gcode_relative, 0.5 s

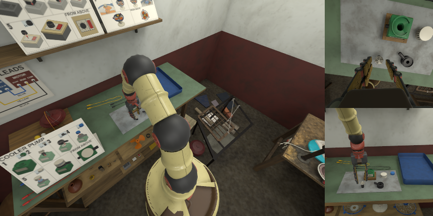R 573 -208 77, 0 -1 -100, 0 -100 1, 46. Camera 26 130 926, 39 -49 -78, -78 -63 0

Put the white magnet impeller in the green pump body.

G91 G1 X0.8 Y0.0 Z-12.9
